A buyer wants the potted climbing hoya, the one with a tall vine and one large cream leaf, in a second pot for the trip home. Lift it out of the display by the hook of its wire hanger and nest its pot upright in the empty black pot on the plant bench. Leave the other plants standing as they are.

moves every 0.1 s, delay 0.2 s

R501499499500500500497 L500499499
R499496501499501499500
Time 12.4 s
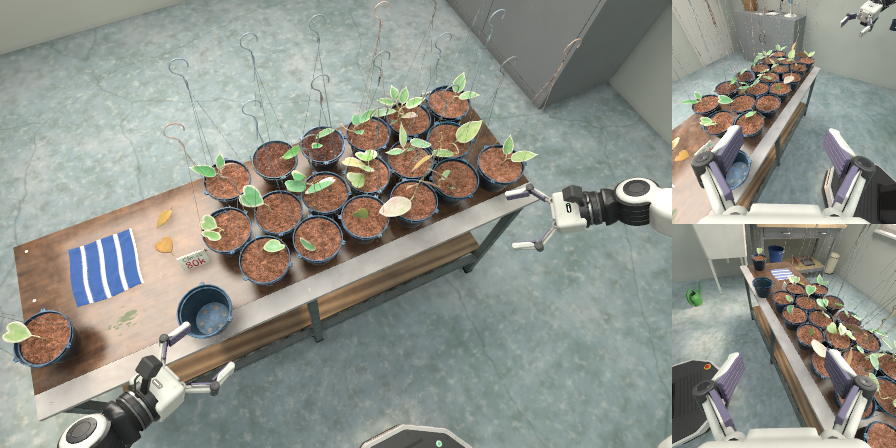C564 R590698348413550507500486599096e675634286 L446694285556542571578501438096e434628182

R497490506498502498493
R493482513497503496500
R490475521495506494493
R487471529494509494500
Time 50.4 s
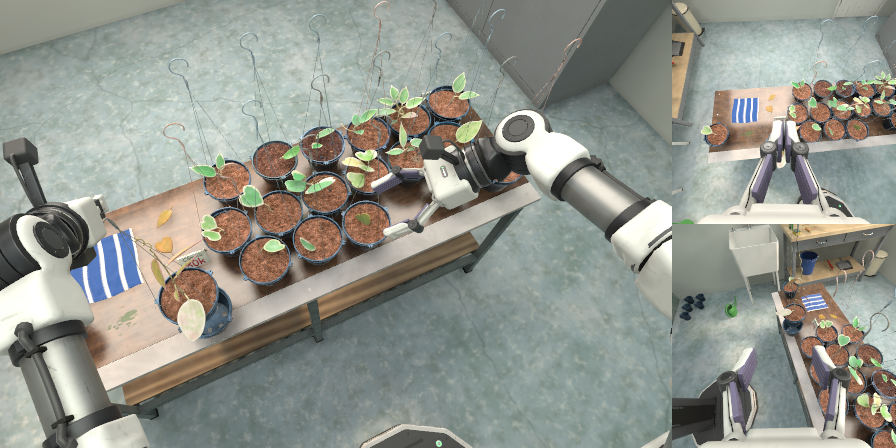C564 R521649329419557484481500598070e598602267 L417633321479573565595500530002e470611220

L501498500501500500500
hold
hold
hold
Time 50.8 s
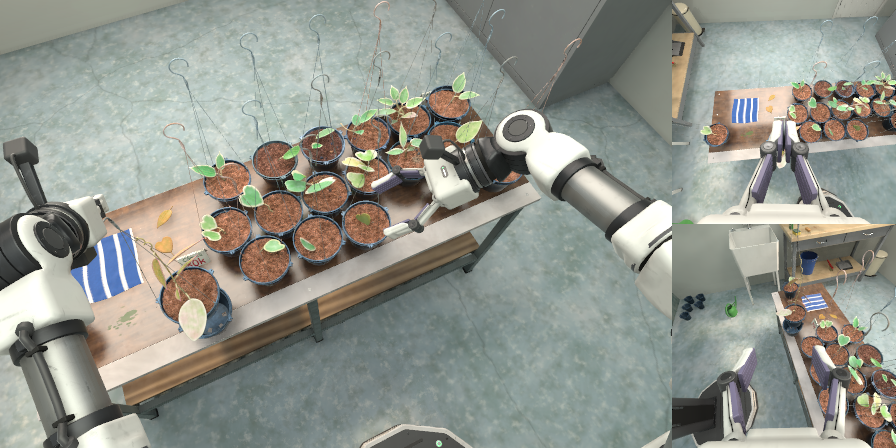C564 R521649329419557484481500598070e598602267 L417633322479573565595500530002e470611220

hold
hold
hold
hold
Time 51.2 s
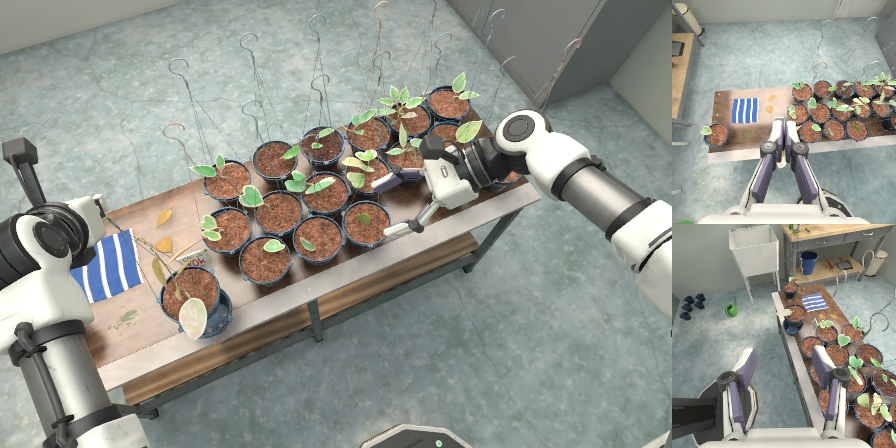C564 R521649329419557484481500598070e598602267 L417633322479573565595500530002e470611220

hold
hold
hold
hold
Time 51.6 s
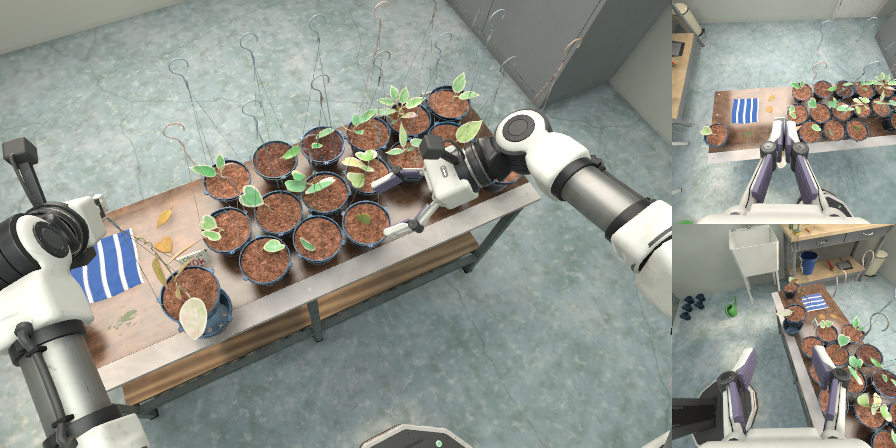C564 R521649329419557484481500598070e598602267 L417633322479573565595500530002e470611220

hold
hold
hold
hold
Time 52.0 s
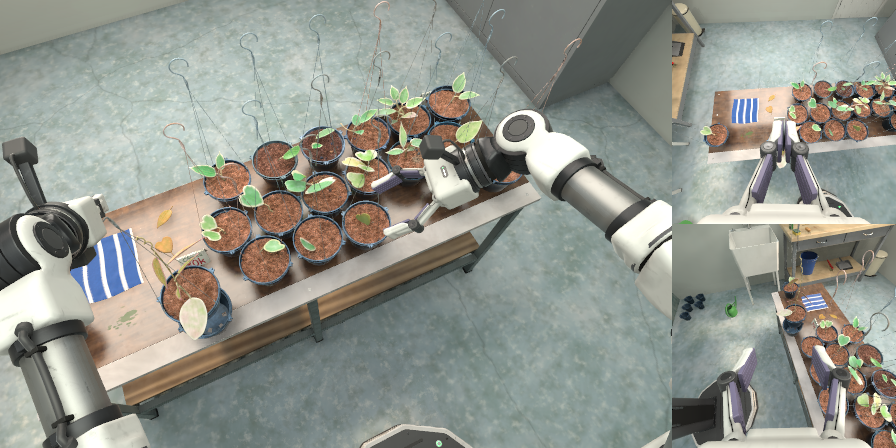C564 R521649329419557484481500598070e598602267 L417633322479573565595500530002e470611220

hold
hold
hold
hold
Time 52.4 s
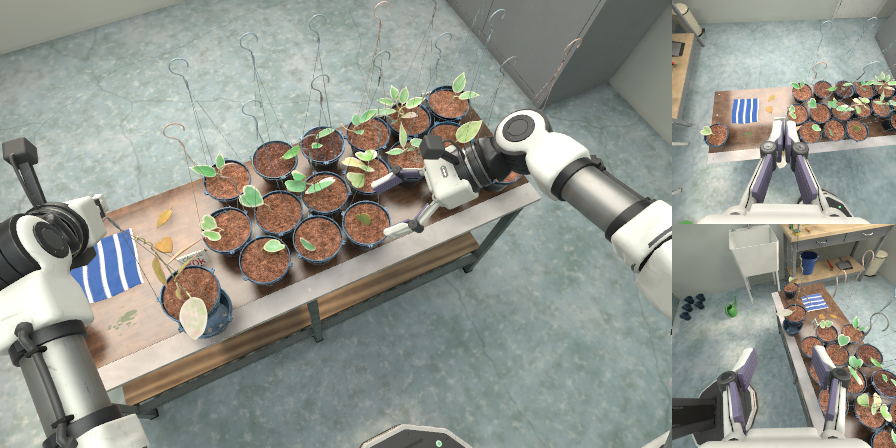C564 R521649329419557484481500598070e598602267 L417633322479573565595500530002e470611220

hold
hold
hold
hold
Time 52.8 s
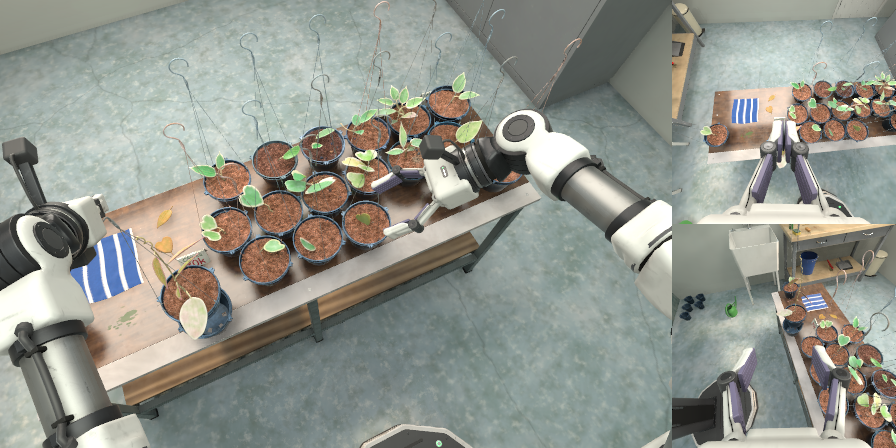C564 R521649329419557484481500598070e598602267 L417633322479573565595500530002e470611220

hold
hold
hold
hold
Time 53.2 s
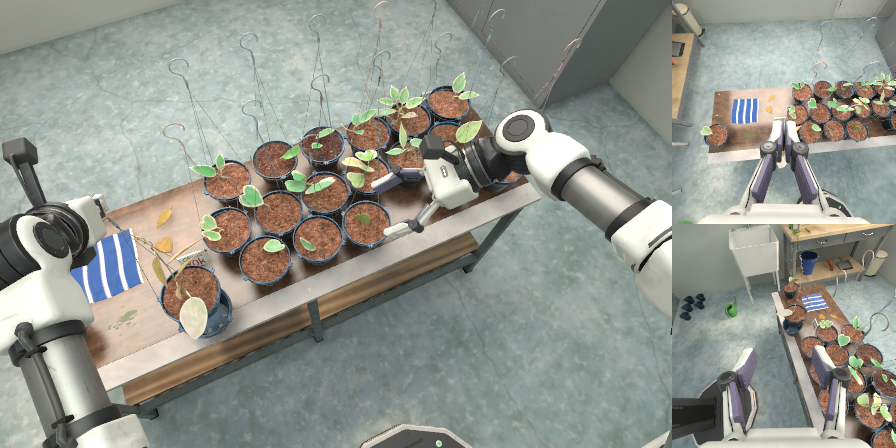C564 R521649329419557484481500598070e598602267 L417633322479573565595500530002e470611220

hold
hold
hold
hold
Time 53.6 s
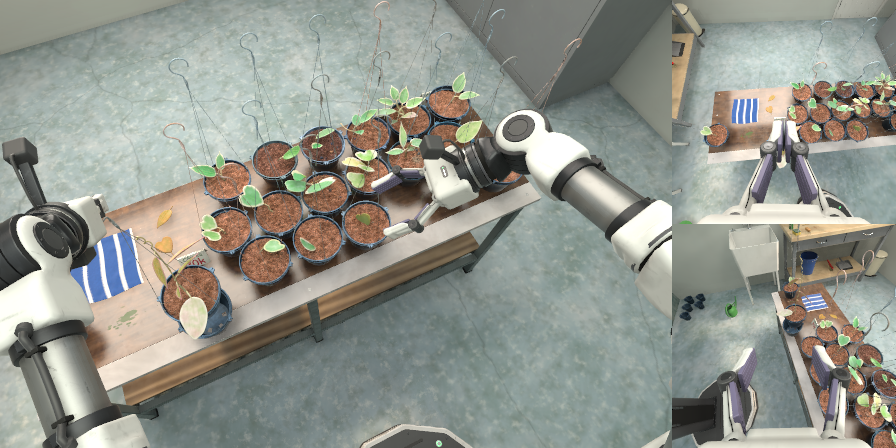C564 R521649329419557484481500598070e598602267 L417633322479573565595500530002e470611220

hold
hold
hold
hold
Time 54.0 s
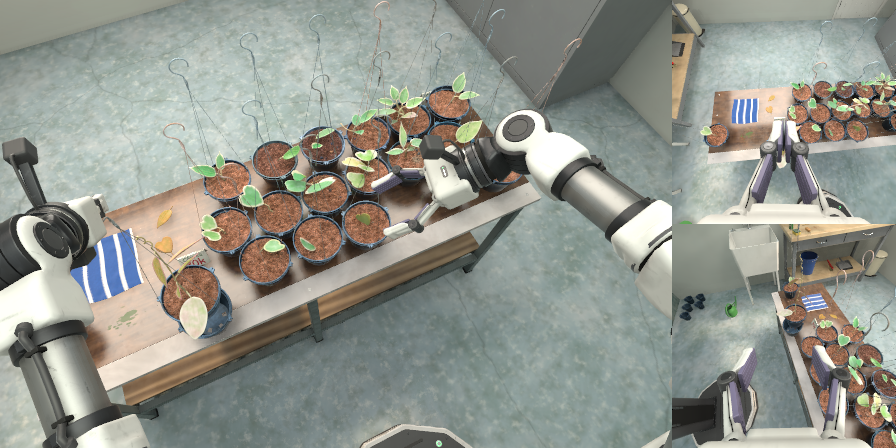C564 R521649329419557484481500598070e598602267 L417633322479573565595500530002e470611220

hold
hold
hold
hold
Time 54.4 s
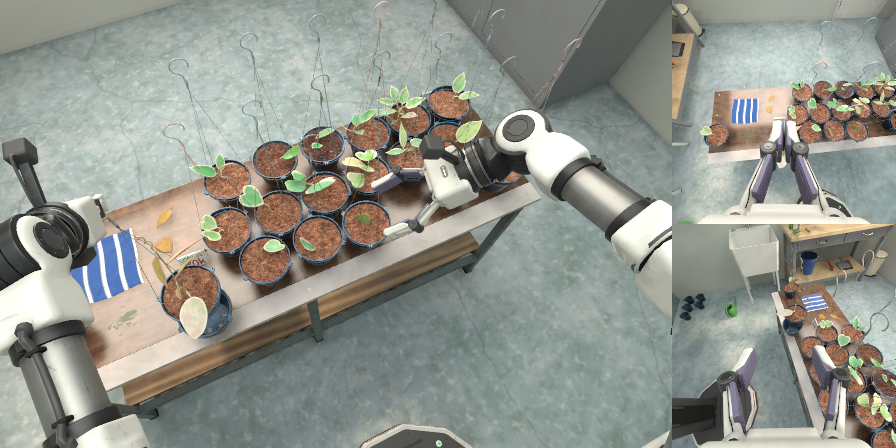C564 R521649329419557484481500598070e598602267 L417633322479573565595500530002e470611220

hold
hold
hold
hold
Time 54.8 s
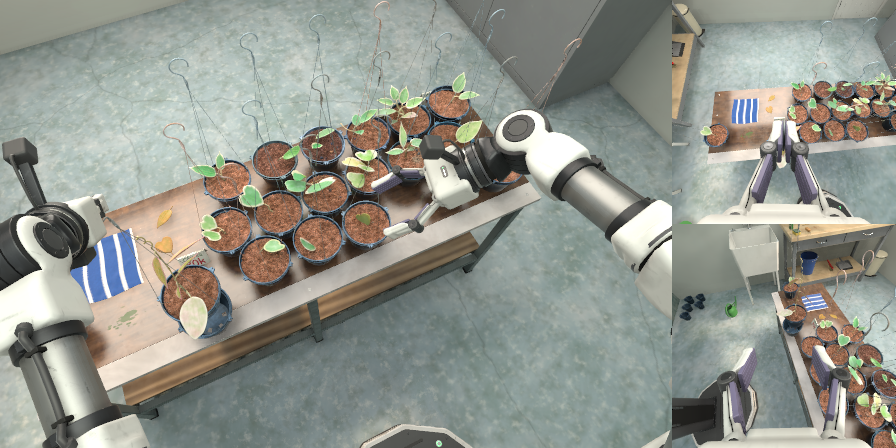C564 R521649329419557484481500598070e598602267 L417633322479573565595500530002e470611220

hold
L503505498
L503513497
L503523497
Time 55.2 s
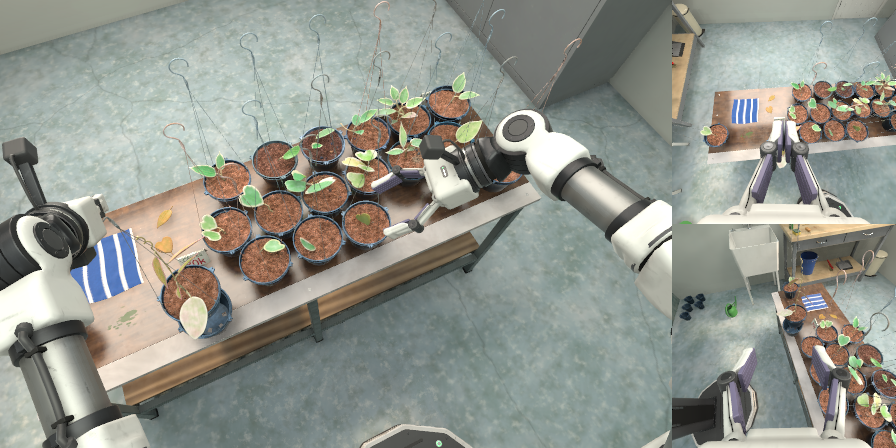C564 R521649329419557484481500598070e598602267 L417633322479573565595500530002e470611220

L503530497
L503534498
L503536498
L501528499
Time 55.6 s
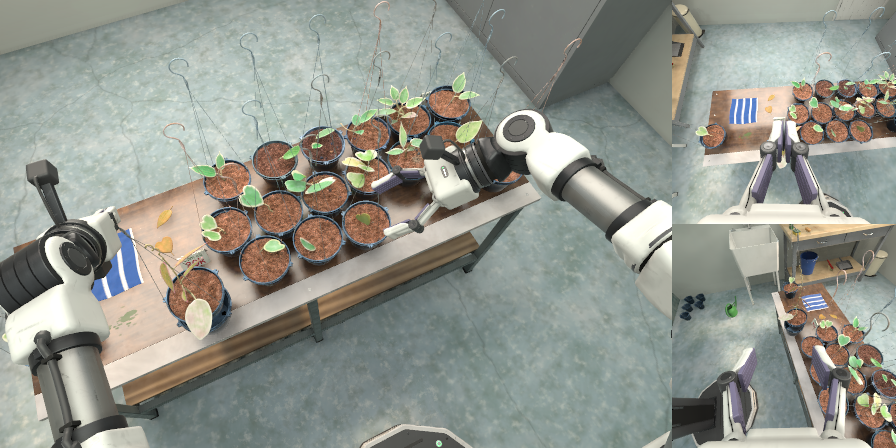C564 R521649329419557484481500598070e598602267 L417644321479572566595500530002e470609217

L502518498
L503511497
R502498498501500500500 L503508497
L502504498
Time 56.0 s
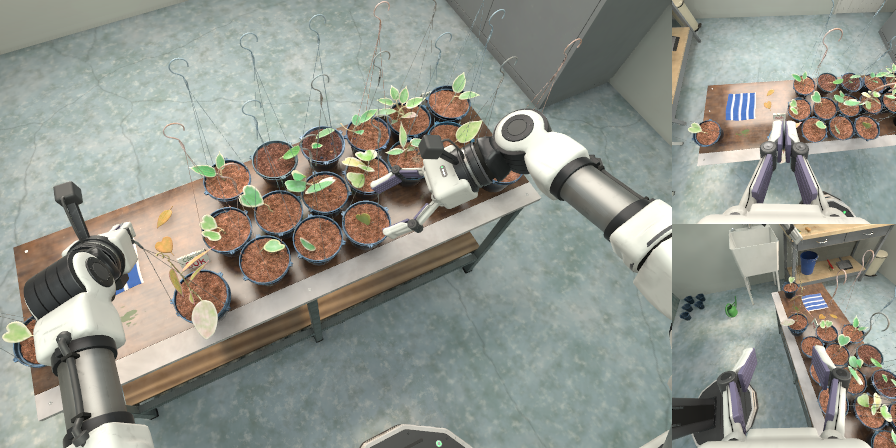C564 R521649329419557484481500598070e598602267 L417656321479573565595500530002e468610217

hold
hold
hold
hold
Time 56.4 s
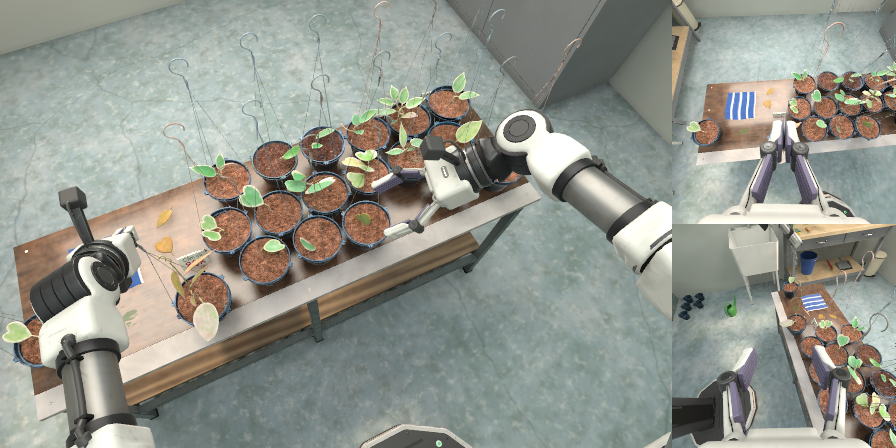C564 R521649329420557485481500598070e598602267 L417658321479573565595500530002e468610217

L501501499500500500534
hold
hold
hold
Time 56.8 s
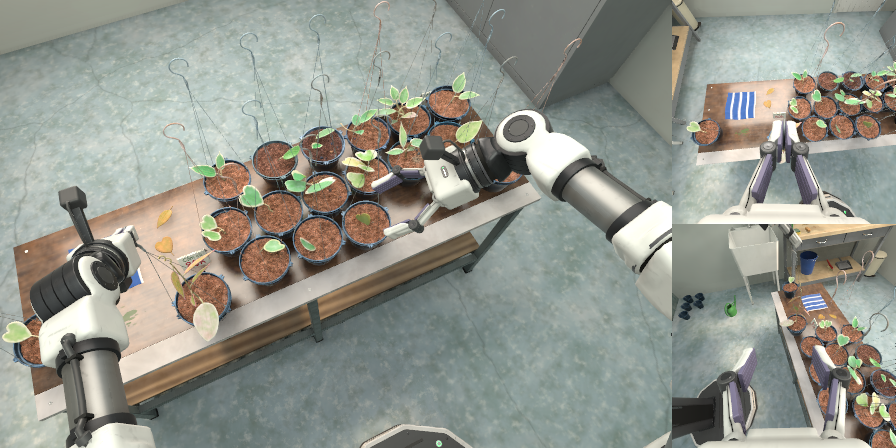C564 R521649329420557485481500598070e598602267 L417658321479573565595500530008e468610217

L502498498500500500507
L503494495
L504489491500500500520
L506482484
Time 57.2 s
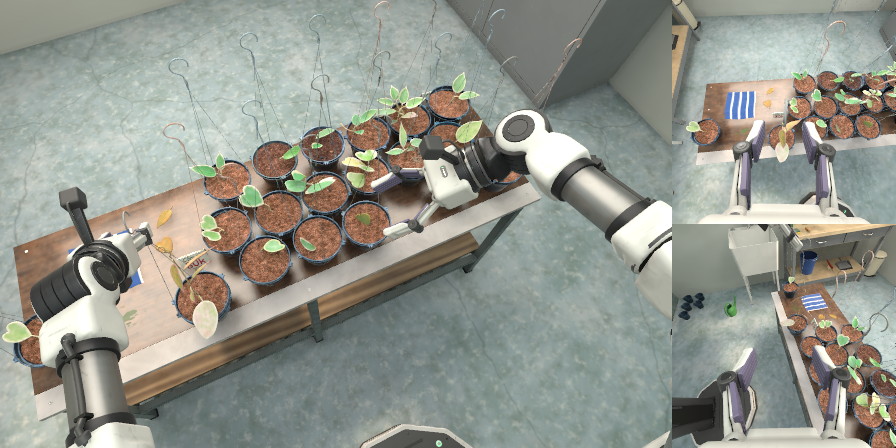C564 R521649329420557485481500598070e598602267 L417658321480573565595500530048e468610217

L508474477500500500529
L510469472
L510467472500500500518
L509473477
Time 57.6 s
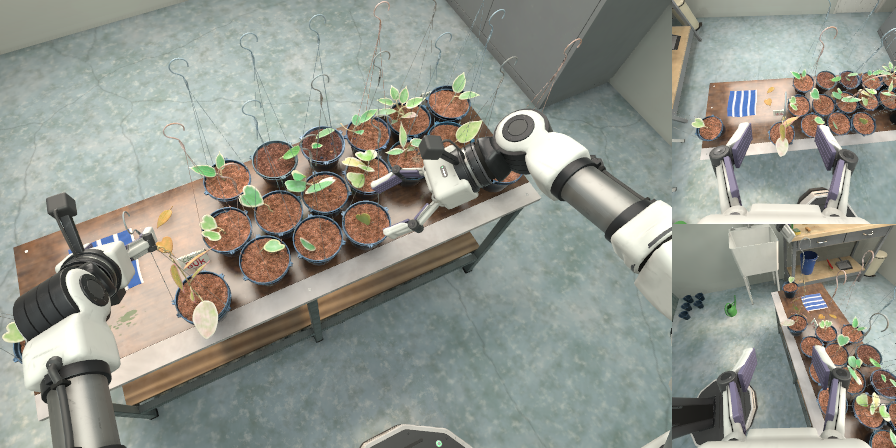C564 R521649329420557484481500598070e598602267 L420650314479573565595500530087e470606210

L506482484
L503490491
R501500500
hold
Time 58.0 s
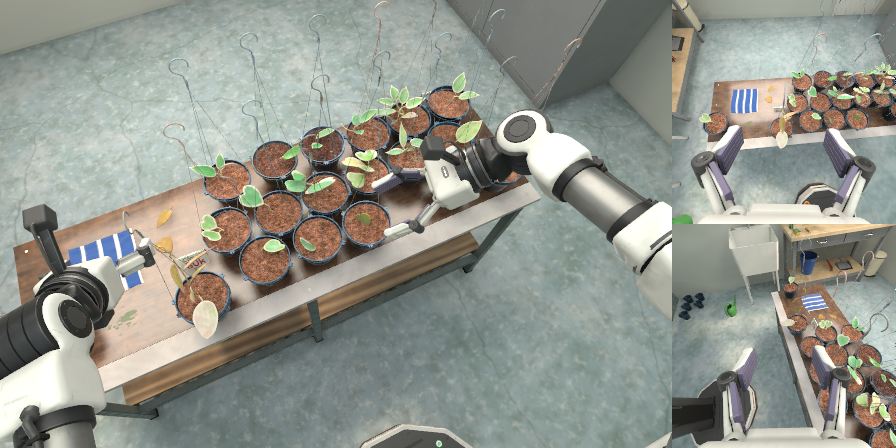C564 R521649329420557485481500598070e598602267 L423640305479573566595500530096e473601201

hold
hold
hold
hold
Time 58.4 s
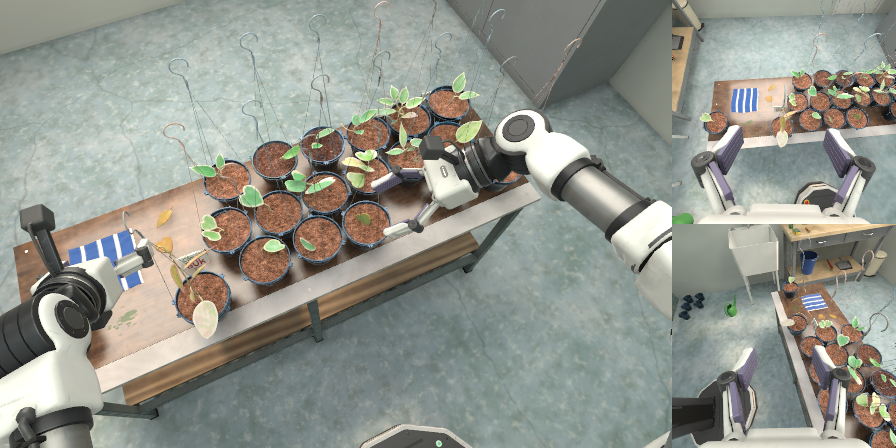C564 R521649329420557485481500598070e598602267 L422640305480573565595500530096e473601200

L502499500
hold
hold
L502498499
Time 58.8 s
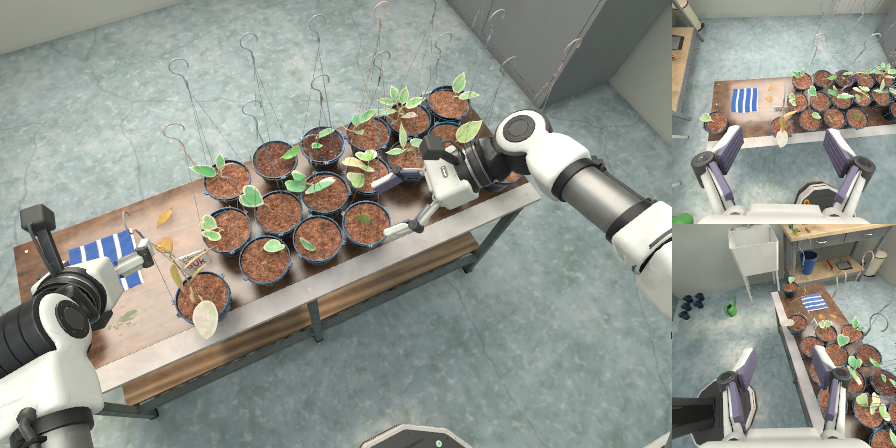C564 R521649329420557485481500598070e598602267 L423640305480573565595500530096e473601200

hold
R502500500
R503501504500503500500
R505503509500507499500
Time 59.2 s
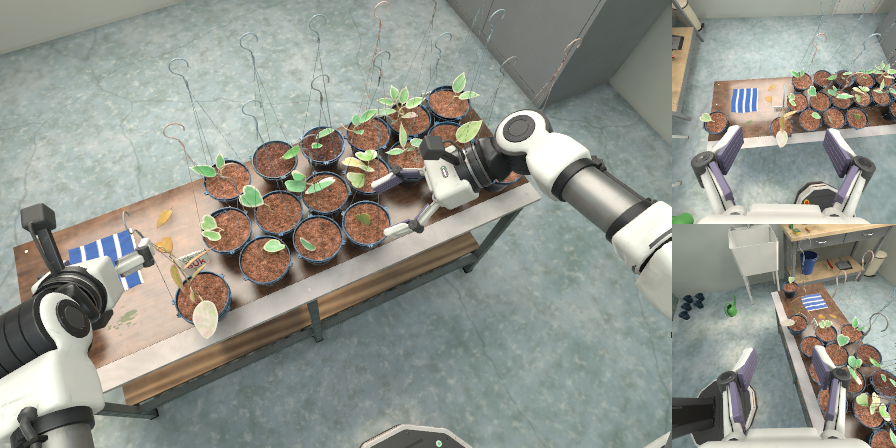C564 R521649329420557485481500598070e598602267 L423640305480573565595500530096e473601200

R507505515500511499500
R508508521500514499497
R509510524500516499500
R510511526500518498500
